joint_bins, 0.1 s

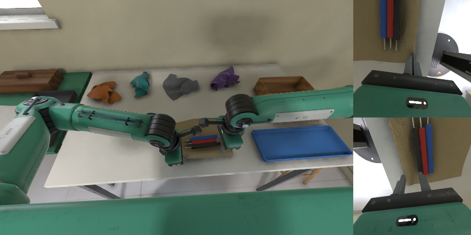R joints 85 52 -102 137 -104 81 -7, 376 -190 52, 0 1 -100, 100 7 0, 36. L joints 69 23 -93 129 63 -77 16, 344 -33 30, 0 -29 -96, -100 -1 0, 2. Torso joints 568. Head -3 53. Camera 129 -5 571, 60 -3 -80, -5 -100 0

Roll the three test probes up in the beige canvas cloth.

126 132 126 131 125 128 128 84 128 128 128 128 128 128 128 0 128 128 128
